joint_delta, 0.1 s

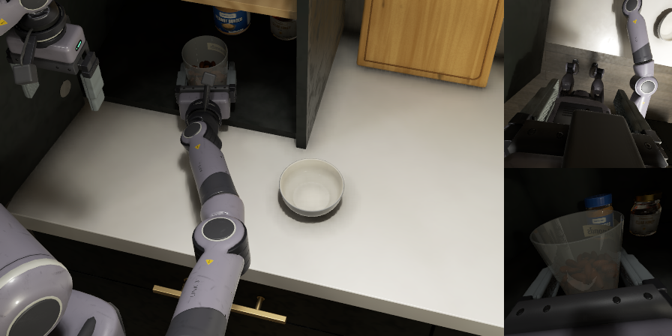R joints 77 0 -97 29 -23 -16 -65, 789 -55 44, 96 26 -14, 26 -97 1, 86. L joints 145 -7 -113 39 -33 115 -132, 404 14 381, 0 0 -100, 0 -100 0, 94. Torso joints 369. Camera -297 -510 1286, 56 19 -80, 28 -96 -4

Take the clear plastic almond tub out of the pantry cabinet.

R517535485575550458466479 L501500500501500500501500
